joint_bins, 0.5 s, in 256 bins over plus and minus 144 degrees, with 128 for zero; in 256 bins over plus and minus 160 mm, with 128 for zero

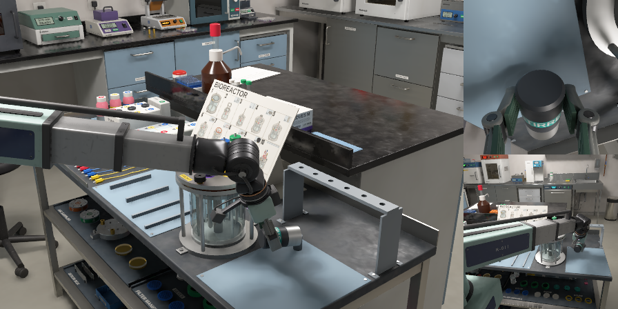R joints 37 82 116 116 15 -66 -20, 683 -402 860, 36 3 -93, 33 93 16, 45. Torso joints 681. Base. Camera -18 -1214 1501, 55 75 -38, 80 -60 -2

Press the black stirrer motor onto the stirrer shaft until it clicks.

127 134 139 139 126 110 162 92 128 128 128 128
